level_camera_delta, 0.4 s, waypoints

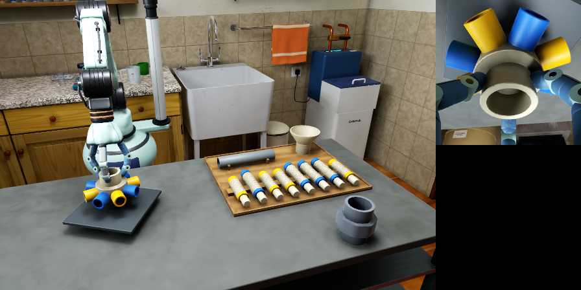R -310 456 757, 4 97 -25, 93 -13 -35, 50, tips 0 -33 146, 30 17 147, -28 17 146. Base. Camera 594, -1 44 90, 100 2 0

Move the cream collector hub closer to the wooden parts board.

R514498559500500500485t500530486i462478476m535479478 B500500500
